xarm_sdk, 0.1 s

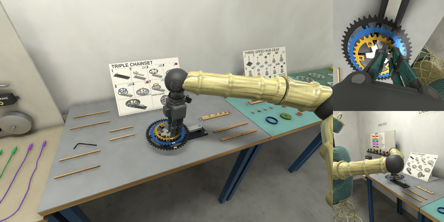R 610 -5 939, 1 -1 -100, -90 -44 0, 14. Base. Camera 137 5 1383, 81 5 -59, 6 -100 0
arm.set_servo_cartesian([609.6, -5.3, 939.1, -179.7, -0.4, -64.1])
arm.set_gripper_position(107)
base.move(0.0, 0.0, 0.0)

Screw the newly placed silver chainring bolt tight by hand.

arm.set_servo_cartesian([606.0, -8.8, 938.9, -180.1, -0.1, -38.1])
